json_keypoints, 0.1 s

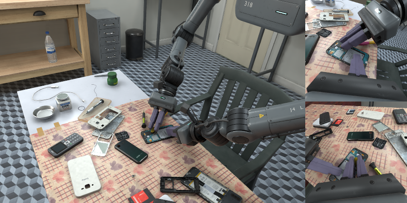R 516 -22 29, 65 43 -63, 55 -83 0, 12. L 470 19 20, 13 -81 -57, -99 -16 0, 0. Base. Camera 892 508 579, -47 -68 -56, -84 53 5
{"right": {"points": [437.7, -73.5, 103.9, 506.9, -8.9, 28.5, 524.4, -35.3, 28.6]}, "left": {"points": [454.3, 116.5, 88.5, 460.5, 17.4, 20.5, 480.3, 20.6, 20.5]}, "base": [0.0, 0.0, 0.000]}

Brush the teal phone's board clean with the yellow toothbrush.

{"right": {"points": [437.9, -58.0, 103.0, 510.2, 1.8, 27.5, 521.2, -14.9, 27.6]}, "left": {"points": [452.4, 117.8, 84.8, 458.3, 19.4, 15.6, 478.2, 22.7, 15.5]}, "base": [-0.1, 0.2, 0.000]}
